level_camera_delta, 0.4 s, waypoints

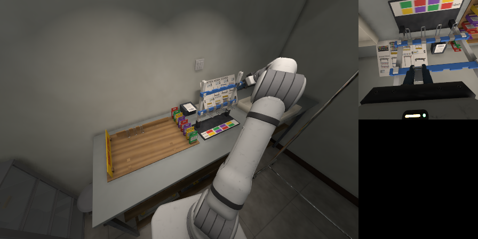R 399 360 723, -30 75 58, -89 -1 -45, 19. Base. Head -14 41. Camera 715, 0 66 75, 100 0 0

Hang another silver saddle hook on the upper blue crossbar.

R514510554508498503481 B500500500 E500500
